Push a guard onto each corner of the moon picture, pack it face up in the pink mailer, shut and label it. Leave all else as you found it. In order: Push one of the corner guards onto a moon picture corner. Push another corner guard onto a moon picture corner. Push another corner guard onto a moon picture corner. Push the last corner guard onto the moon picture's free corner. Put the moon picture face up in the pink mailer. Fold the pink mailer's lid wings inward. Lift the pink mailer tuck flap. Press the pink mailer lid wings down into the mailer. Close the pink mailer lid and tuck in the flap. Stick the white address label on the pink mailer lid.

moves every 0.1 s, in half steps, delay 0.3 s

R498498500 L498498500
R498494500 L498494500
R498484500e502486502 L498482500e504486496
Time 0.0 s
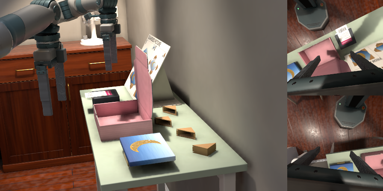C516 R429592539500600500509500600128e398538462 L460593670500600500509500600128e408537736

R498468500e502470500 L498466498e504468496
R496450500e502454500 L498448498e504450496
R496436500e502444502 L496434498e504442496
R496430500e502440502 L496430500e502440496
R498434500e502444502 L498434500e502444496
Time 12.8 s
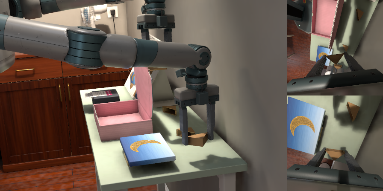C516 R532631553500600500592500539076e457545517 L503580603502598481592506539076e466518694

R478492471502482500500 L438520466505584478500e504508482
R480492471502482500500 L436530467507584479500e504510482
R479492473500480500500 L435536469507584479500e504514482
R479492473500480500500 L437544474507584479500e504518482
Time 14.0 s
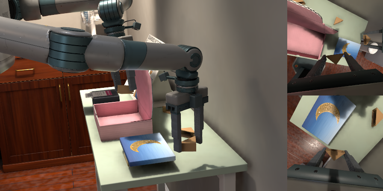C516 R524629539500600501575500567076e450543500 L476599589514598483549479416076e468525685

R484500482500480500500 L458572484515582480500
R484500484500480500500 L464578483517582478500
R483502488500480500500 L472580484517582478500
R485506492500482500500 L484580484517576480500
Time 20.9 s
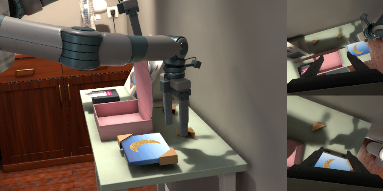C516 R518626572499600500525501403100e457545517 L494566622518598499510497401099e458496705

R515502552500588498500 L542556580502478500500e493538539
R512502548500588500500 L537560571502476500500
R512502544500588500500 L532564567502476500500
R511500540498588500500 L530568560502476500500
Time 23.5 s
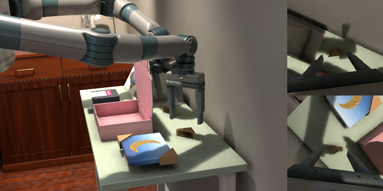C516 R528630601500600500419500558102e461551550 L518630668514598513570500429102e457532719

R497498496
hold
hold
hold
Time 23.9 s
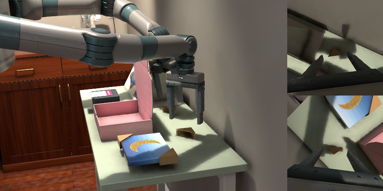C516 R528630601500600500419500558102e461551549 L518629667514598513570500429102e457532719

R498518498500502500500 L498518500
R500538498 L498538502
R500552498 L498554502500502500500
R500552498500502498500 L498554502
R496550499 L498550500
R496546497 L496544499
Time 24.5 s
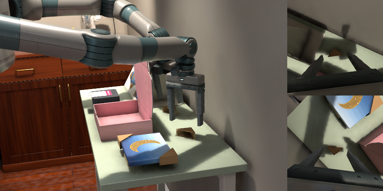C516 R529634601500600500419500559102e460554551 L518633667514598514570500429102e458535718

R496532497 L496530497
hold
hold
R496496497500500500460 L498498498500500500460
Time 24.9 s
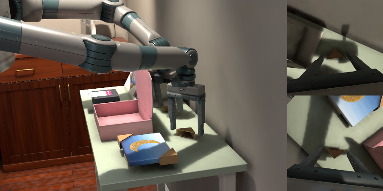C516 R529643601500600500420500560102e459558553 L518642668514598513570500428102e458540717

R496496497500500500460 L498498498500500500460
R496496497500500500460 L498498498500500500460
R496498499500500500460 L498498498500500500460
R496498499500500500490 L498496498500500500490
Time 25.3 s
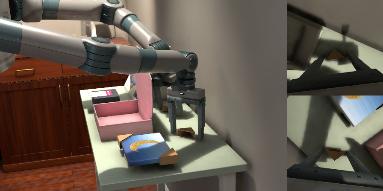C516 R529644601500600500420500560086e459558554 L518643668514598513570500428085e458541717

R496498499500500500490 L498496498500500500490
R496496497500500500490 L498496500500500500490
hold
hold
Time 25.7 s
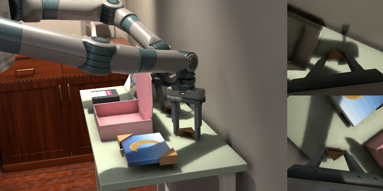C516 R529644601500600500420500560076e459558554 L518643668513598513570500428076e458541717

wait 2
R496468497 L498470498e504480497
R496442497500496498500 L499444496
R492430487500474498500 L504432482502496498500
R481440473500450500500 L509444465502492500500
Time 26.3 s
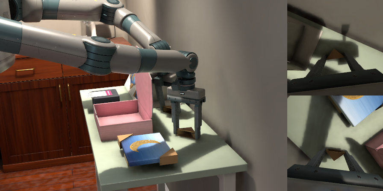C516 R529643601500600500420500560076e459558554 L518643668513598513570500428076e458540717

R473456458500428502500 L520462440500490500500
R467468447502420502500 L526474423500490500500
R462476436502416502500 L528480411500490500500
R459478432502416502500 L527482403500490500500
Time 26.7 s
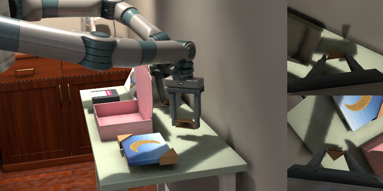C516 R526633597501600500406501534076e461553544 L520633662513598514573500431076e460535714

R455480430500414500500 L524484396500490498500e532506395
R453482429500414500500 L520486394500492498500e528504391
R451484427500414502500 L516490391500492498500
R449486425500414502500 L512492391500492498500
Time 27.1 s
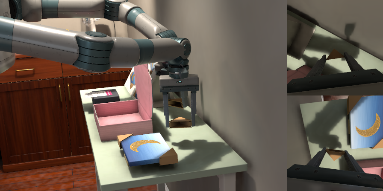C516 R520629586501600500401501485076e459551528 L525630645512598515576500436076e465535700

R449490427500416502500 L506494390500492498500
R449490427500416502500 L500494389500494498500
R447492426500414502500 L495494386500494500500
R447492426500414502500 L488496390500494500500e498512391
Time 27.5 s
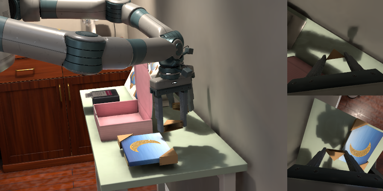C516 R513628575501600500417501444076e455548513 L528629629512598515579500439076e468536682

R447494426500414500500 L482498391e497510389
R447494426500416500500 L478498394500496498500
R445496426500414500500 L473498398500496498500
R443498426500414502500 L468498403498496498500
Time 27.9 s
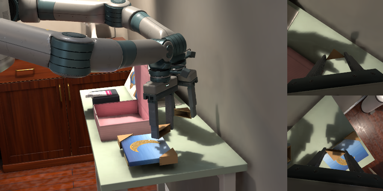C516 R504627562500600500454500411076e448546499 L526629610511598516581501442076e468538664

R441498426500414502500 L465498413498496500500
R441500426500416502500 L462498422
R439500423500416500500e446482432 L458496438498498500500
R438502421500414500500 L455494456500498500500
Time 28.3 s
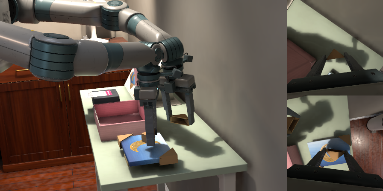C516 R495627549500600500502500400076e440544486 L522629594511598516582500443076e467540650

R436502421500414500500 L451492486e503492496
R436504423500416502500 L451492508500498500500
R442510432498422502500 L452498530
R454516448498430502500 L454504540
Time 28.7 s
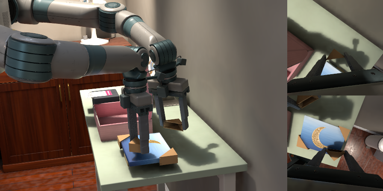C516 R485627536500600500550500413076e430542474 L515629585511598516583500444076e466540645

R470516468500450500500 L467506536
R484510482500470502500 L481504524
R491504493
hold
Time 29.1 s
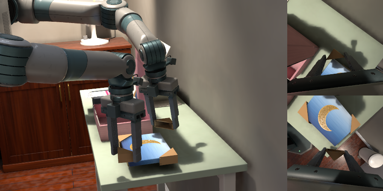C516 R477630526500600500582500442076e421541466 L508629590511598516583499445076e467538654

L496498503
R498498502
hold
hold
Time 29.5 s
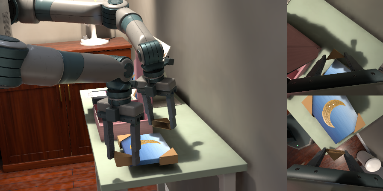C516 R476630525499600500584501445076e420541465 L507630591511598516584500445076e468538655

hold
hold
R499498506 L499498504
L499498506
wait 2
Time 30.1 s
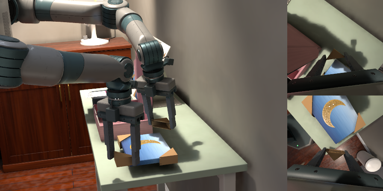C516 R476630525499600500584501445076e420541465 L507630591511598516583500445076e468538655

hold
hold
R499516506500498498500 L497516504
R502532512 L495532505500498500500
